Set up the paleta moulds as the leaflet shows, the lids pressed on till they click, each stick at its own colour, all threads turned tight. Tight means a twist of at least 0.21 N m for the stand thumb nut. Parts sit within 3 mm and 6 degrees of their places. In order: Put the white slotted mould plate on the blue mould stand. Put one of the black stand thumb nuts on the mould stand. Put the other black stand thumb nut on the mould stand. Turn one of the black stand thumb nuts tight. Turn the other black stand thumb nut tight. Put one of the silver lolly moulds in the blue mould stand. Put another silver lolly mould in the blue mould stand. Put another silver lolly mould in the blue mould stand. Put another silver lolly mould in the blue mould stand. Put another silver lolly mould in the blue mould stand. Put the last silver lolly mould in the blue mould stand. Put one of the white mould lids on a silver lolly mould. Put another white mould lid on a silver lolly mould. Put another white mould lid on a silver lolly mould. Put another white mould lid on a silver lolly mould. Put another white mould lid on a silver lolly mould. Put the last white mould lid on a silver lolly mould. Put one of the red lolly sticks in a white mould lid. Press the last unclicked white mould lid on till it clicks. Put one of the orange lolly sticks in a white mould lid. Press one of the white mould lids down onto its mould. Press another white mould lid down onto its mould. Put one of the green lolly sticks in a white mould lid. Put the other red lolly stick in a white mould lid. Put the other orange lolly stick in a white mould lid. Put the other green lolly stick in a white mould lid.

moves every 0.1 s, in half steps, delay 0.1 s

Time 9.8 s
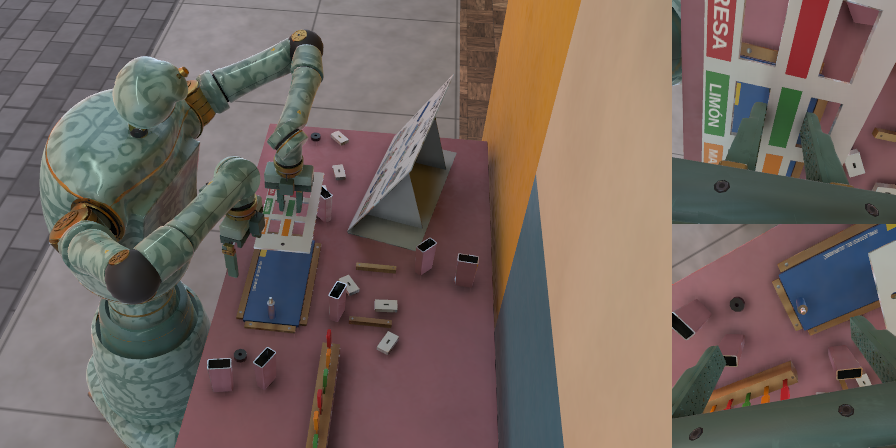C545 R460798526501600500532500595110e422744466 L481822587501600500599499488031e489753660

R485524480 L460504415
R493510492 L466528430
R498502499 L476548453
L489546476
L496534492
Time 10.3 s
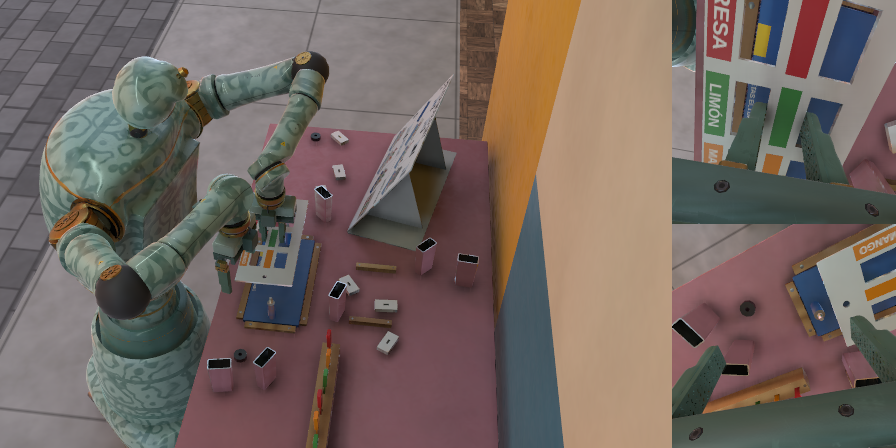C545 R458803522500600500532500595110e418748461 L472829568500600501599500488031e492752635

L498516499
hold
hold
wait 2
L500498503
hold
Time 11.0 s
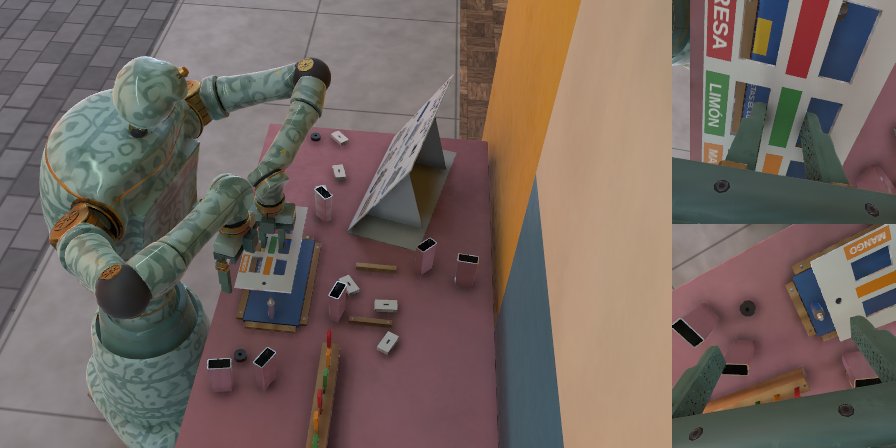C545 R458803522500600500532500595110e418748461 L472833568500600500599500488031e493755633

hold
hold
R497508490502498501497 L503498490
R497520478502496501500 L510498477
R498538460500492500467 L516498464
R498556448498490499460 L515500458500502500500
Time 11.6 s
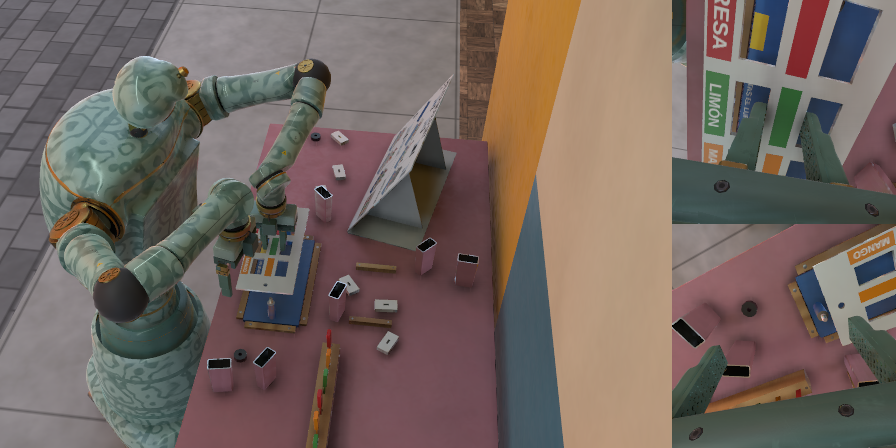C545 R457805520500600500531500595107e417749460 L473833566500600500599500488031e493756632

R496570443500488500466 L511506470
R495580448500486500500 L507512485
R497586459498486499500 L501514496
R498590468498486499500 L500514500
R499588476501486498500
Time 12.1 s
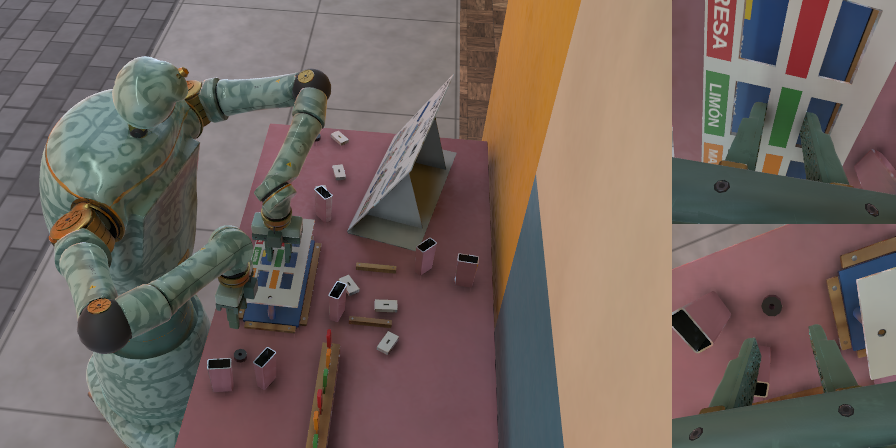C545 R457825506499600500519500598043e410761452 L476835559500600500599500487031e494759626

R500580484501488498500
R498558493498492499500
R498538499498496499500 L497498500
R499516502
hold
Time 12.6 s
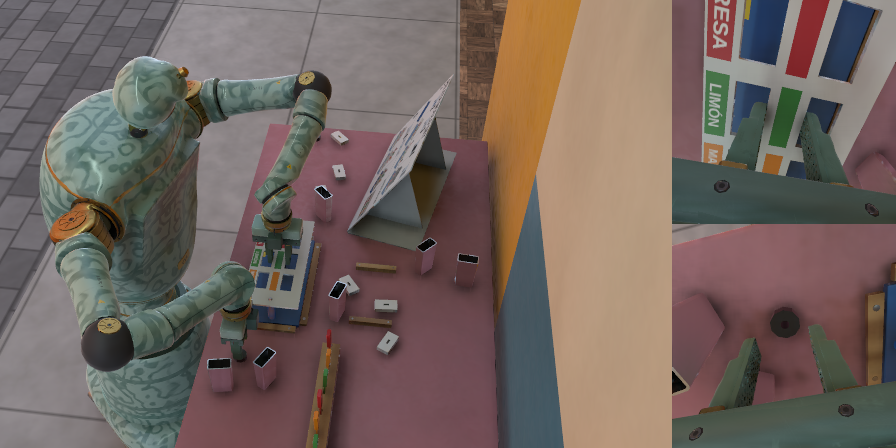C545 R457845502500600500510500600043e410770450 L476836559500600500599500487031e494759626

hold
hold
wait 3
L500504500
L500510500
L499512502
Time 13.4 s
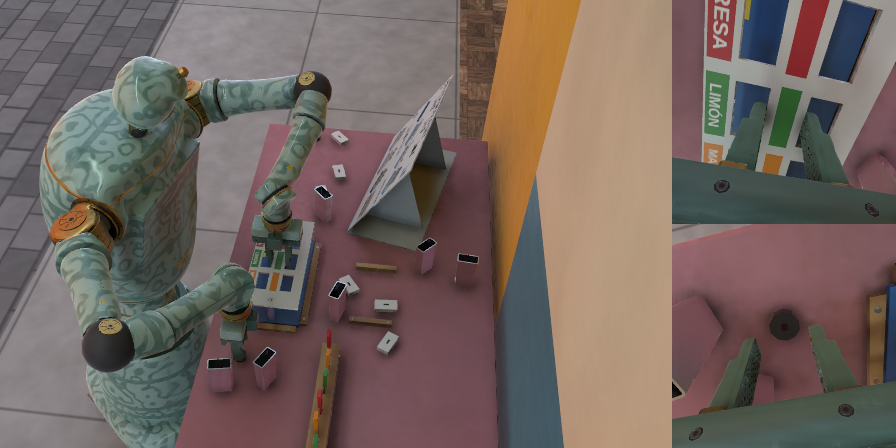C545 R457845502500600500510500600043e410770450 L476837559500600500599500487031e494760626

L497512500
hold
L499502502
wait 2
L500502500502500501512
hold
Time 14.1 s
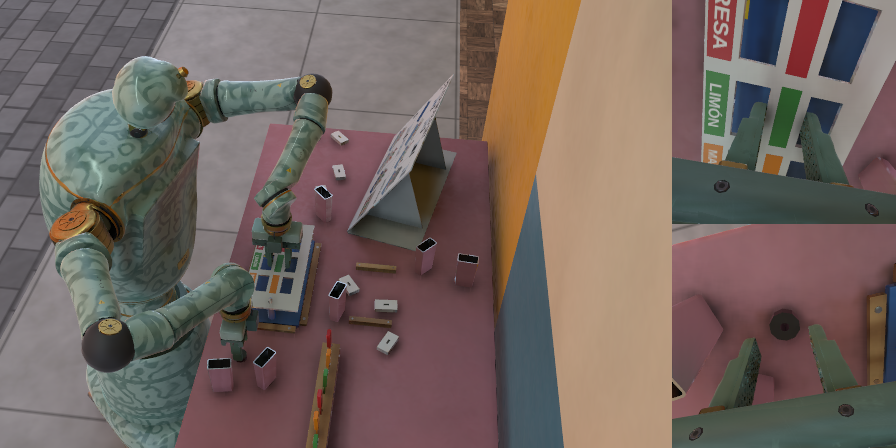C545 R457845502500600500510500600043e410770450 L476839559500600500599500487031e494761625

hold
hold
R497508500 L499498502
R496524502
R496536502
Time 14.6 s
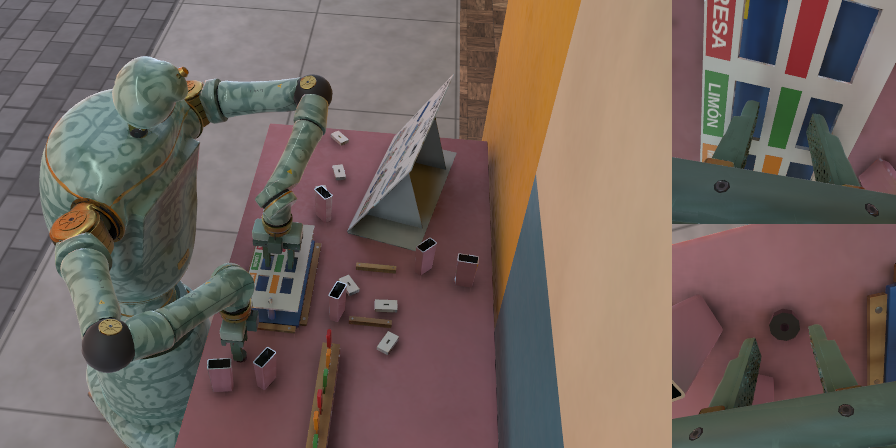C545 R457846502500600500510500600043e410771450 L476840559500600500599500487043e494762625

R496538502
R499528502
R499512502
hold
hold
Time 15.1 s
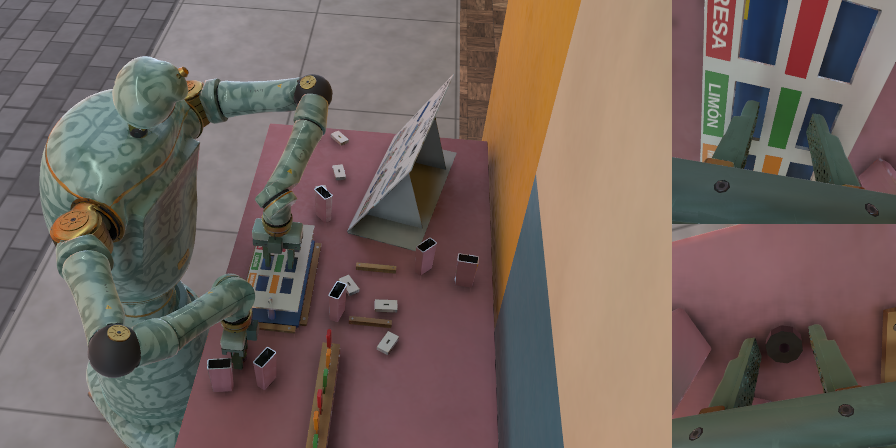C545 R456854502500600500510500600043e412775450 L476840559500600500599500487043e494762625

R500498500500500500460
R500498500500500500460
R500500500500500500460
R497500500500500500490
R497498500500500500490
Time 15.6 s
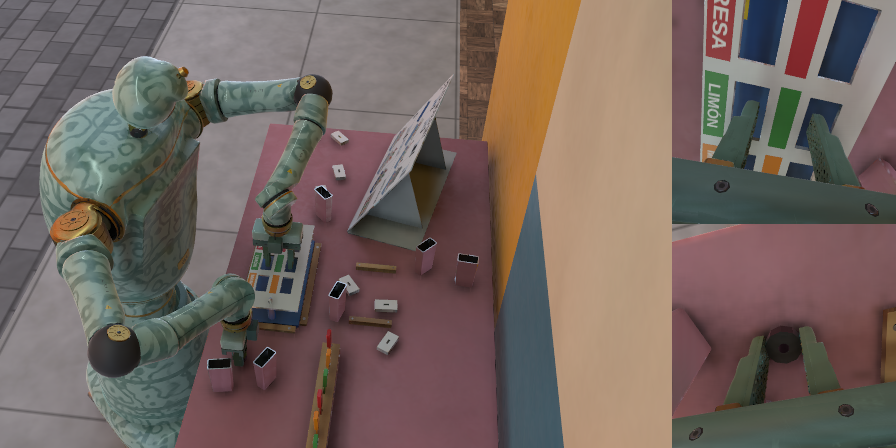C545 R456854502500600500510500600028e412775450 L476840559500600500599500487043e494762625

R500498500500500500490
hold
hold
hold
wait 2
R499486502500498500500 L499484502500498500500
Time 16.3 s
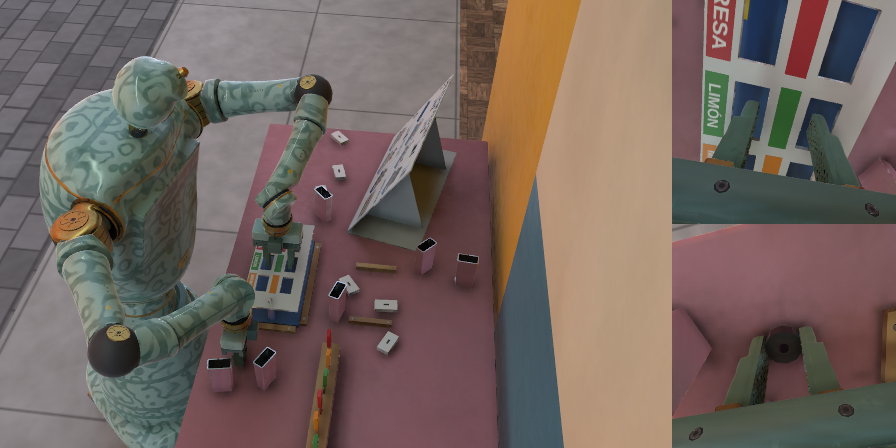C545 R456854502500600500510500600028e411775450 L476840559500600500599500487043e494762625

R500470503500496500500 L499466504500492500500
R504444508500492500500 L503444522500478497500
R511424519500488500500 L505434545501464498500
R524422537500484500500 L507458575500456500500
R538432555500484500500 L513490597500454500500
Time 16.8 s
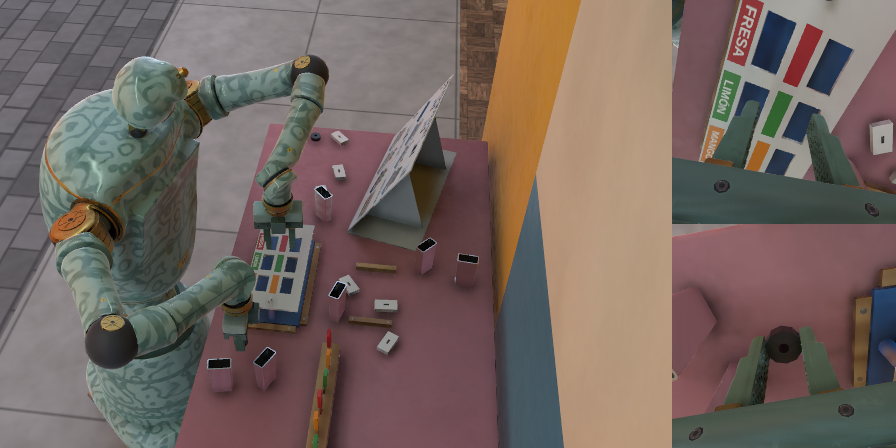C545 R458840505501600500502500600028e412769451 L477828566501600500600499508043e492752632

R548452571500484500500e570464547 L515506606502452501500
R553470578500484500500 L515512609502452501500
R553480578500484500500 L514514608500452500500
R548486571500486500500 L512514607500454500500
R536490551501490498500 L512514607502454501500
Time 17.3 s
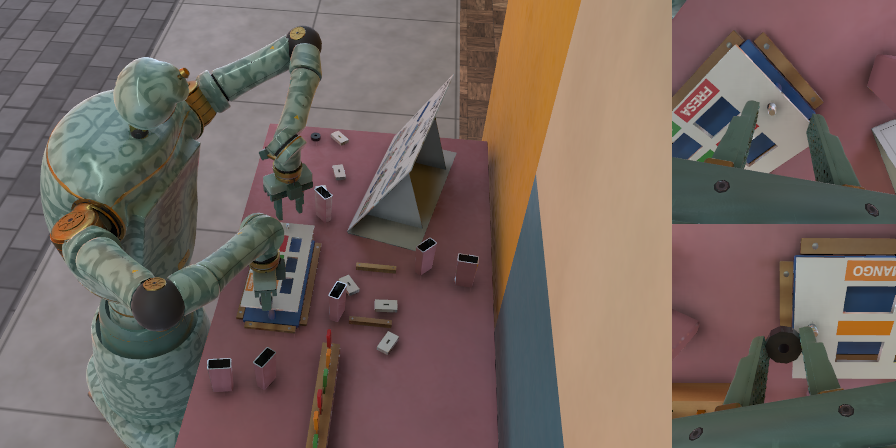C545 R472830525499600499486500599028e430760465 L481830595500600499586500551043e487751661

R522494530501494498500 L514514605503452500500
R510498513 L513514602503454500500e442560612
R502500504 L514514605502454501500e430580608
L514516608503452500500e417574598
L515518606503452500500e407572582
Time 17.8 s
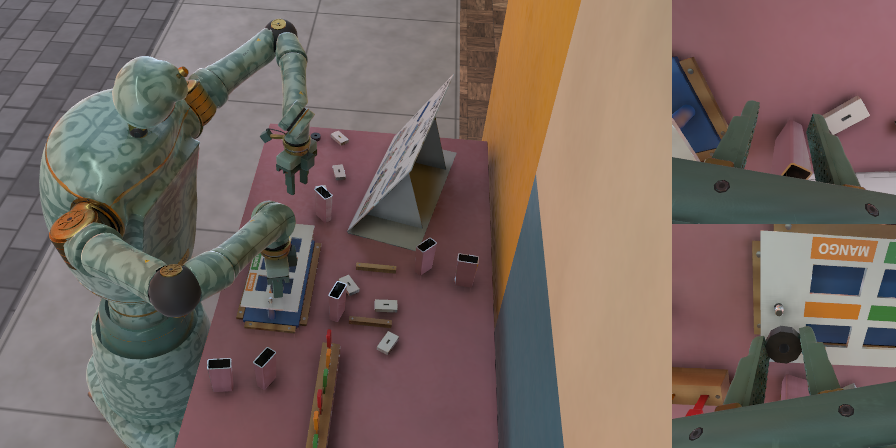C545 R476829531500600500483500598028e437760472 L485834625500600499555501583043e471764692

L516516605503454500500
L515516606503454500500
L515514606501452498500
L517514608503452500500
L517516608503452500500
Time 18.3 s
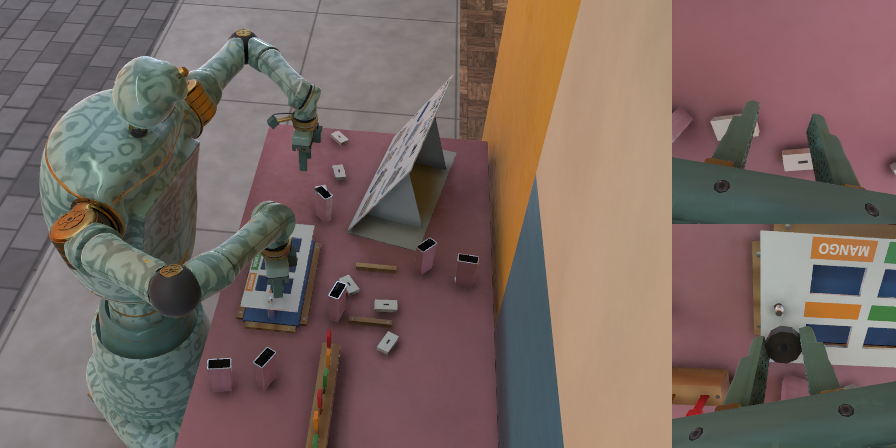C545 R476829531500600500483500598028e437760472 L489838655500600499513501599043e445783710

L518516609503452500500
L518516609503452500500
L517516608503454500500
L516514605503456500500e465516503
L515512596503458500500e477518500
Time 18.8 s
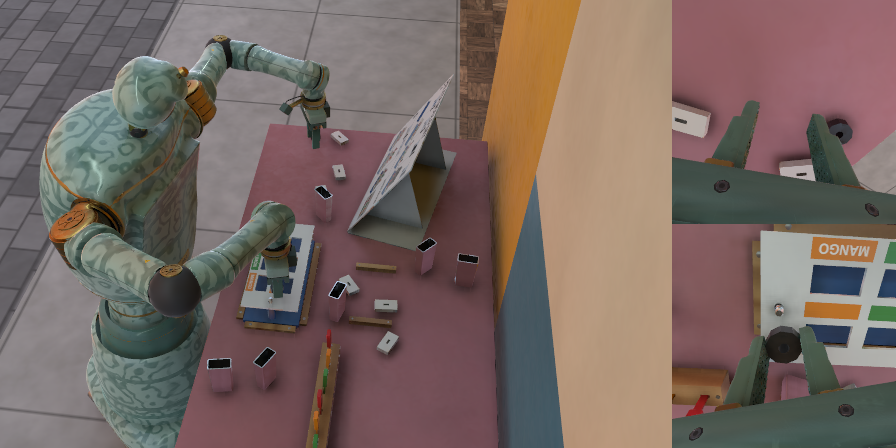C545 R476829531500600500483500598028e437760472 L494843684500600499469501595043e428790713

L510510574503468500500
L506506548503480500500
L503502522503490500500
hold
L500500503500500500500
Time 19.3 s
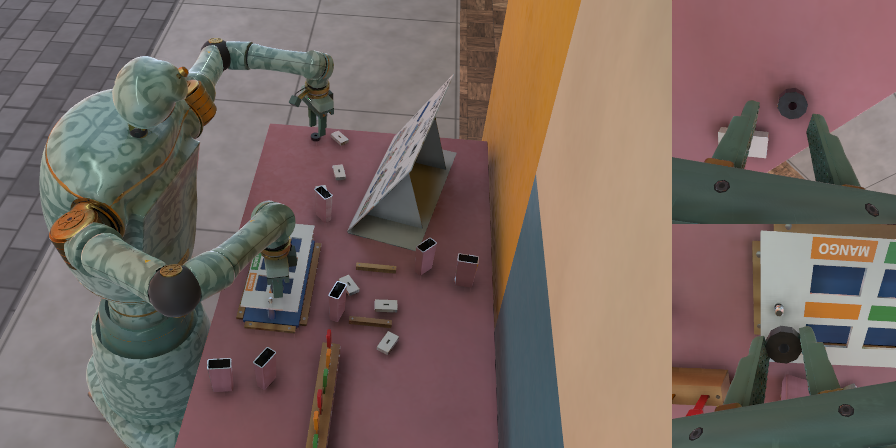C545 R476829531500600500483500598028e437760472 L496845698500600500449500586043e425792713

hold
hold
R491504498 L495516503
R482510496 L491534508
R480516497 L491540508e492518497
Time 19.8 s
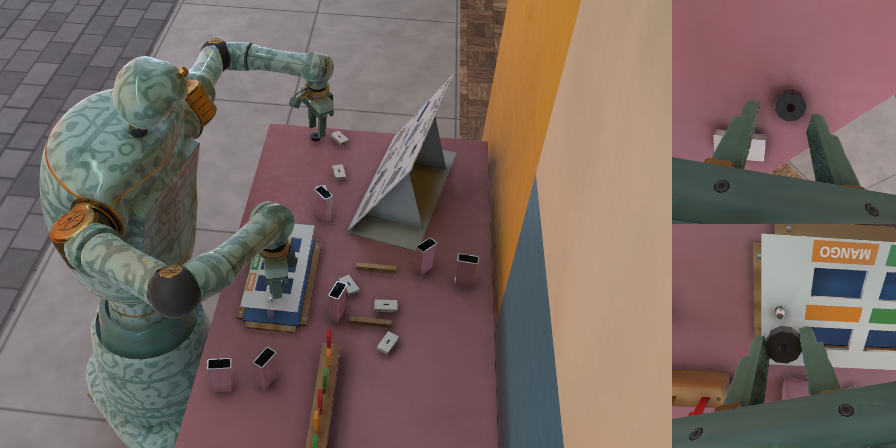C545 R475830530500600500483500599028e436760472 L495847699500600500449500586043e424792713

R481518498 L496536505
R488518498 L500520500
R497520498 L498506499500500500460
R498518499 L498500499500500500460
R500512500 L499498502500500500461
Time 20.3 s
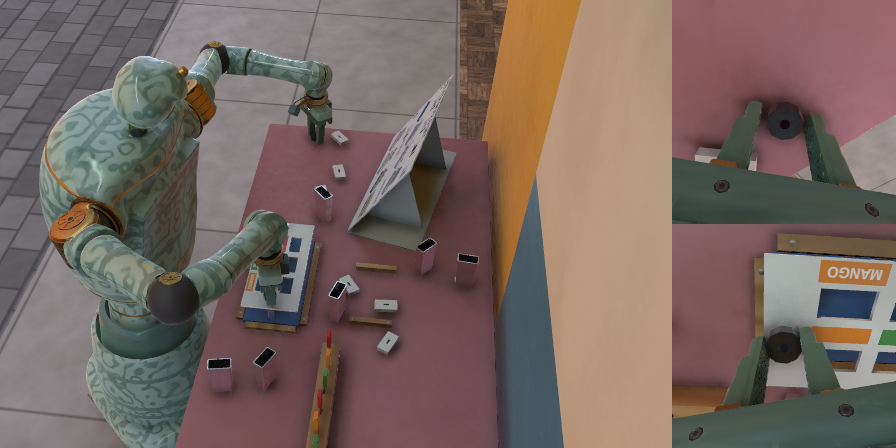C545 R472835530500600500483500598028e436763470 L494854700500600500449500586029e423795713

R500506500
hold
hold
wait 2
L500486500
L498468496
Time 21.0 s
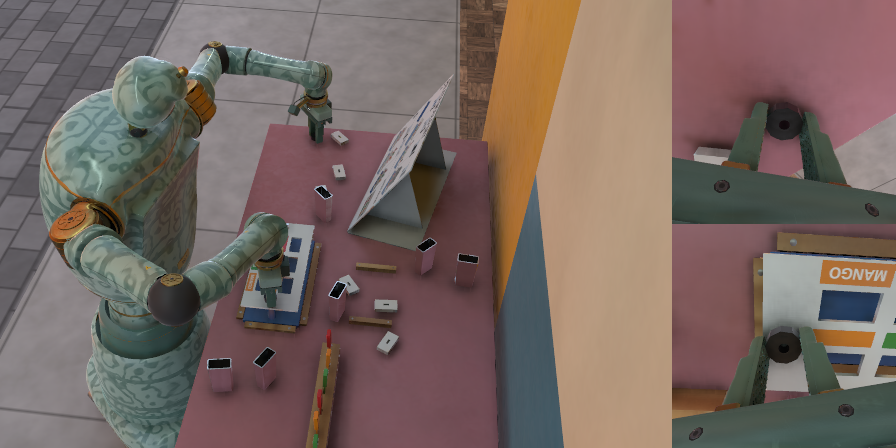C545 R472836530500600500483500598028e436764470 L494853700500600500449500586029e423795713

L496446482500504500500
L496432463500508500500e505482504
L493444435500508500500e517484501
L488464412502508501500e524480501
L487478400500508503500e533482500
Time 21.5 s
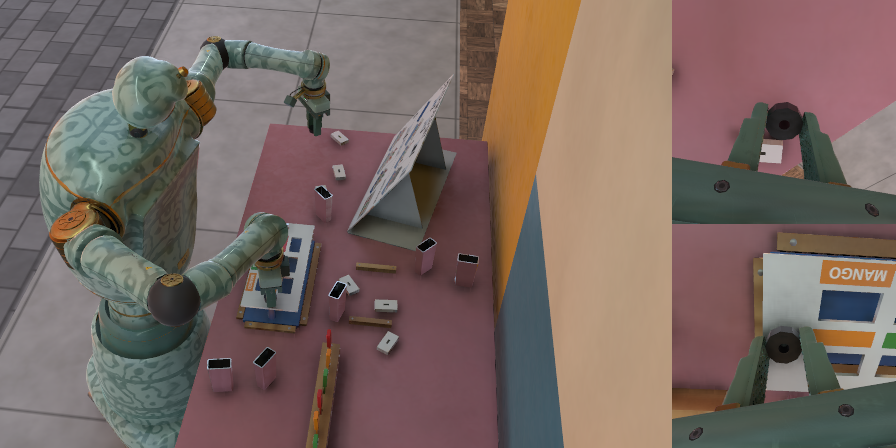C545 R472836530500600500483500598028e436764470 L493839689501600501453500589029e424791713

L487488398499508502500
L488490396497508500500
L485490396497508500500
L485490396499510502500
L485490396499510502500
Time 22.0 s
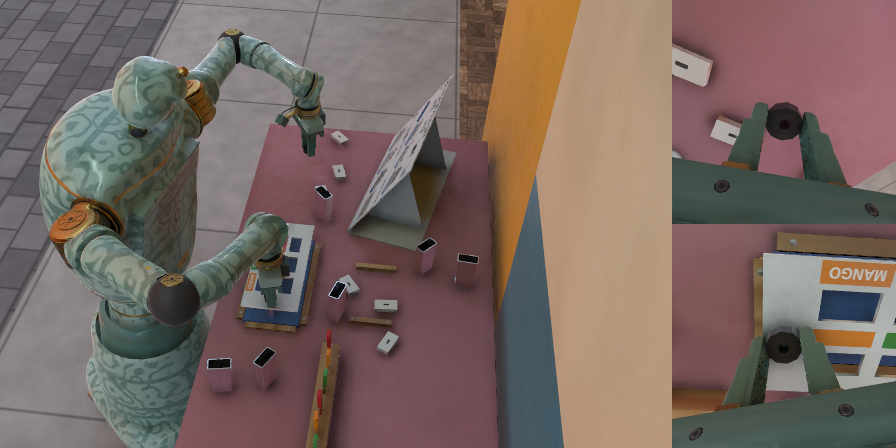C545 R472836530500600500483500598028e436764470 L491836661501600501461499592029e437784712

L487490398499508502500
L487488398497508500500
L487488398498508499500e592458448
L487490398500508500500
L488490399499508502500
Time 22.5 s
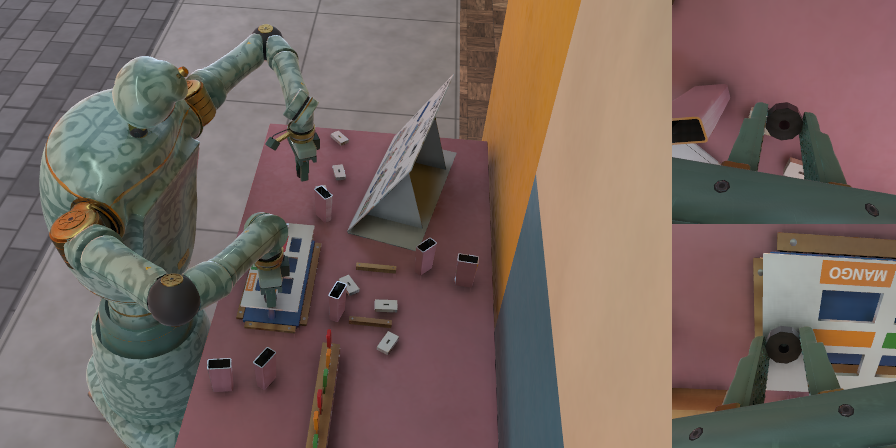C545 R472836530500600500483500598028e436764470 L488833632501600501469499595029e461774702

L488490399497508500500
L490488397498508499500
L488490396500508500500
L489492402499508502500
L491492411497508500500
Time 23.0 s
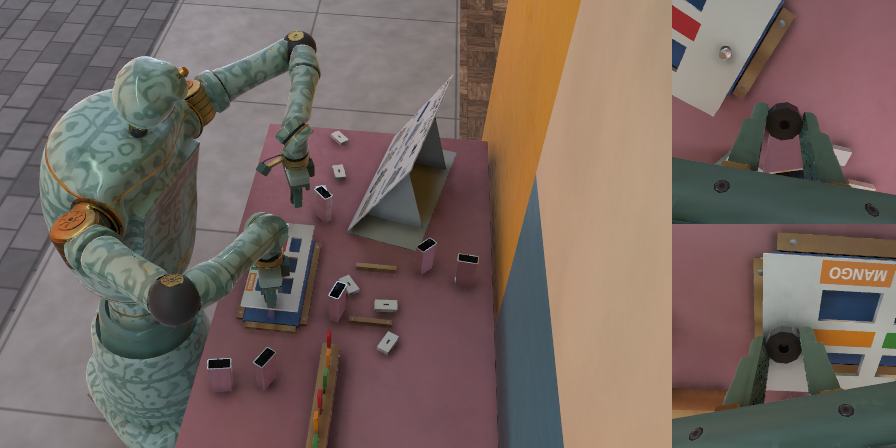C545 R472836530500600500483500598028e436764470 L485831603500600502476499597029e484764677

L493492435
L495494458498502499500
L498498480
hold
hold
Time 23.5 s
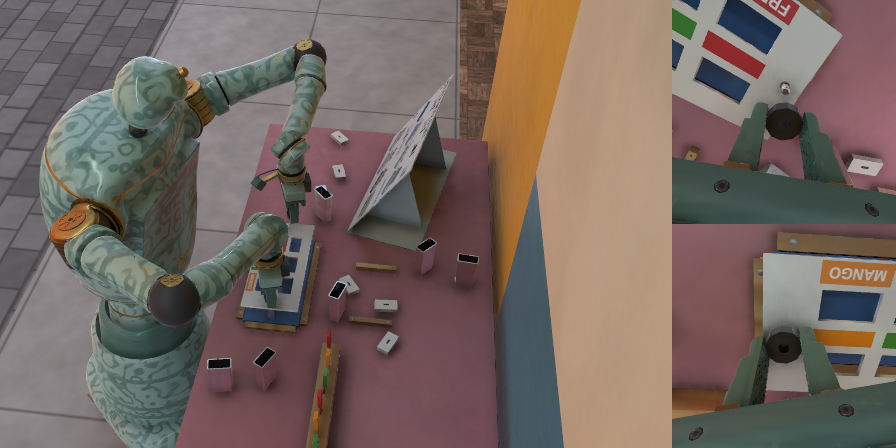C545 R472836530500600500483500598028e436764470 L483829591500600501479500598029e491760661

hold
L488504496
L478512493
L479520494
L490522497
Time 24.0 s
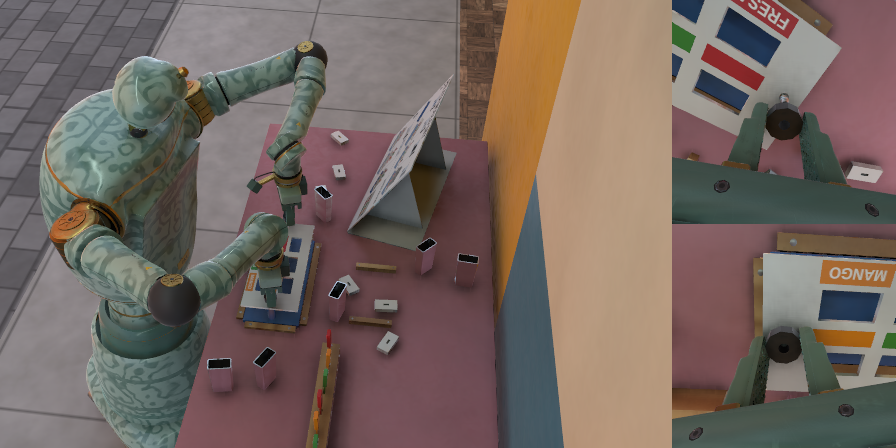C545 R472836530500600500483500598028e436764470 L481831589500600501479500598029e491760659

L496520499
L498518499
L497512500
hold
hold
